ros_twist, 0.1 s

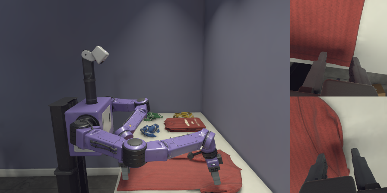R 684 -249 883, 26 1 -97, -7 -100 -3, 44. L 255 -194 873, 0 3 -100, -5 -100 -3, 41. Base. Camera 394 -1051 1456, -4 98 -21, 100 3 -3

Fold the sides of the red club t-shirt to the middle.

right_twist: {linear: {x: 0.021, y: -0.001, z: -0.037}, angular: {x: 0.00, y: 0.00, z: 0.00}}
right_gripper: {position: 0.043}
left_twist: {linear: {x: -0.003, y: -0.016, z: -0.032}, angular: {x: 0.00, y: 0.00, z: 0.00}}
left_gripper: {position: 0.041}
cmd_vel: {linear: {x: 0.000, y: 0.000}, angular: {z: 0.00}}
